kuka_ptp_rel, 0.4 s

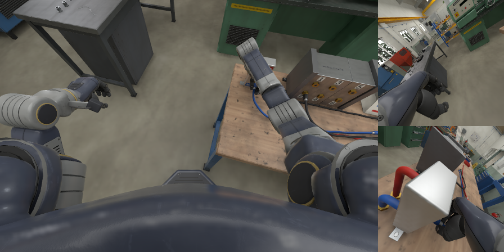R joints 21 55 -51 46 6 -106 115, 577 -342 924, 0 0 -100, -28 -96 -1, 9, tips 12 36 124, 21 61 126, 4 59 126, -12 57 123, -28 55 109. L joints 98 34 -72 137 42 -88 7, 387 297 1096, 20 -1 -98, -98 0 -20, 25, tips 15 -27 124, 21 -67 125, 5 -67 125, -12 -68 121, -27 -70 109. Torso joints 683. Base. Head 0 66. Camera 96 -1 1521, 40 0 -91, 0 -100 0

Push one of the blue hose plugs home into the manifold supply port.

R: PTP_REL {A1 0.84, A2 -0.82, A3 -0.21, A4 1.94, A5 -0.37, A6 -0.92, A7 0.02}
R: GRIP(0.0)
R: SET_thumb({thumb_x 0.1, thumb_y 1.4, thumb_z -0.5})
R: SET_index({index_x 0.0, index_y -1.5, index_z -0.5})
R: SET_middle({middle_x 0.6, middle_y -1.4, middle_z -0.6})
R: SET_little({little_x -0.1, little_y -1.0, little_z 0.0})
L: PTP_REL {A1 0.26, A2 -0.08, A3 -0.01, A4 0.26, A5 0.11, A6 -0.12, A7 -0.06}
L: GRIP(25.6)
SET_base({forward 0.4, left -0.1, turn_left 0.02})
